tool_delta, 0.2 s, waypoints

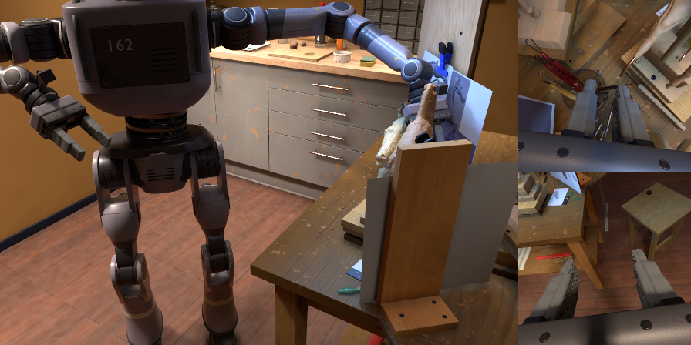R -349 356 814, 75 53 -39, -47 1 -88, 60. L 417 455 964, 13 80 -58, -99 16 -1, 22. Camera 1413, -1 46 89, 100 2 0

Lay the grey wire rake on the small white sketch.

R500500501 L500500499501500500478
